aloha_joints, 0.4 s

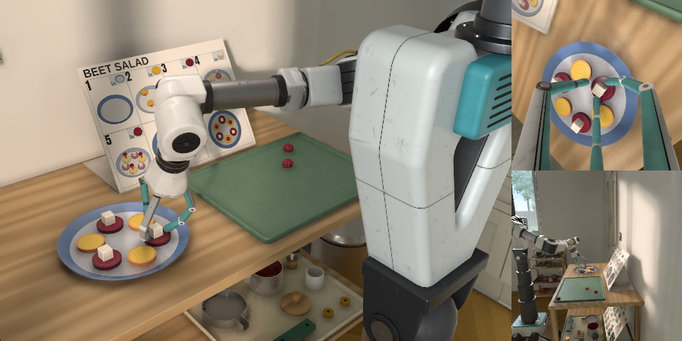R joints 62 19 -79 92 -139 83 71, 569 45 34, 41 0 -91, -91 0 -41, 37, tips 0 -24 199, 22 13 199, -22 12 199. Torso joints 472. Base. Camera -251 497 686, 65 -58 -49, -65 -76 2
[1.083, 0.334, -1.380, 1.601, -2.431, 1.457, 1.231, 0.21, 0.000, -0.024, 0.199, 0.022, 0.013, 0.199, -0.022, 0.012, 0.199, 0.472, 0.000, 0.000, 0.000]

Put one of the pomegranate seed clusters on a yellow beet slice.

[1.126, 0.403, -1.343, 1.680, -2.372, 1.508, 1.218, 0.26, 0.000, -0.028, 0.199, 0.025, 0.014, 0.199, -0.025, 0.014, 0.199, 0.472, 0.000, 0.000, 0.000]
